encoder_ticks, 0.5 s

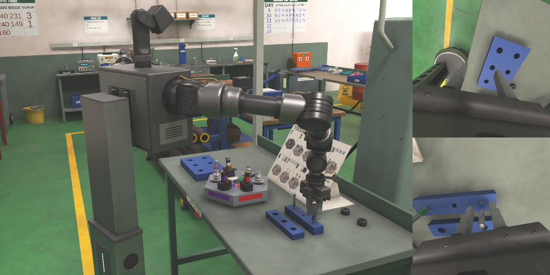R joints 86 59 -123 94 -54 -4 -43, 446 -476 65, -1 0 -100, -21 -98 0, 34. L joints 109 55 -121 110 -72 5 -142, 470 400 232, 0 0 -100, 96 -27 0, 58. Torso joints 897. Base. Camera -721 -1260 751, 62 74 -27, 76 -65 -2
3029,2715,644,3119,1433,2000,1555,34,3287,2668,677,3304,1225,2105,430,58,897,0,0,2048

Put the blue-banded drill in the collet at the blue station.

3025,2715,644,3118,1437,1998,1553,0,3287,2668,677,3304,1225,2105,430,58,897,0,0,2048
